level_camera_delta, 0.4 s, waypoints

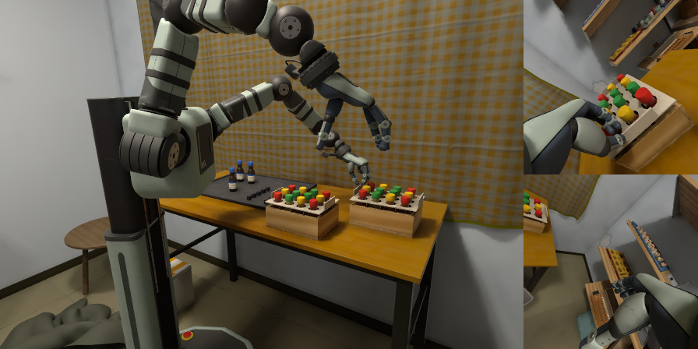R 144 93 507, 0 100 0, 99 0 -10, 81, tips 13 -10 103, 18 89 104, 3 90 105, -11 90 102. L 351 344 1086, 11 98 -18, -83 19 52, 9, tips 14 -29 104, 20 -49 105, 5 -51 104, -9 -36 47. Base. Camera 472, -1 27 96, 100 4 0

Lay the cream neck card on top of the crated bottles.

R500500500 L493435512500500500516t499509500i500489500m500492501r500502507 B500500500
